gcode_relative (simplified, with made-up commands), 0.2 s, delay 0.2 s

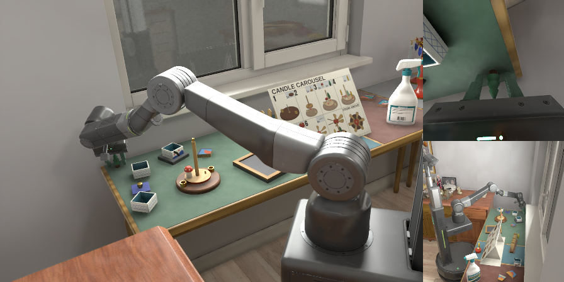R 838 -215 20, 21 -37 -91, 87 50 -1, 44. Base. Camera 30 753 645, 36 -83 -43, -93 -36 -9

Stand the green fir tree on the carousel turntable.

G91 G1 X0.0 Y0.0 Z0.0 A0.0 B0.0 C0.0 S15.9
